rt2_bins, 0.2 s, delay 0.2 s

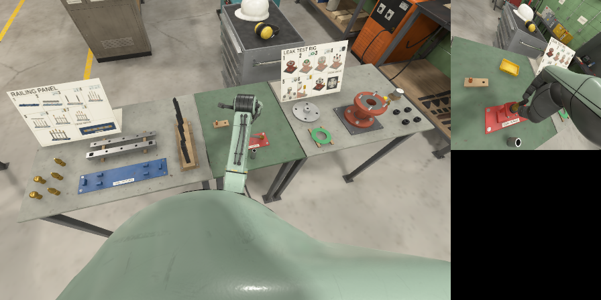R 655 -261 1062, 1 1 -100, 77 -63 0, 8, tips 19 37 148, 21 76 150, 8 52 90, -13 48 80. Base. Camera 96 -17 1791, 50 -13 -86, -24 -97 0

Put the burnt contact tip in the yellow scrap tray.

0 127 128 128 128 128 69 236 128 128 128 128 128 128 128 128 128 128 128 128 128 128 128
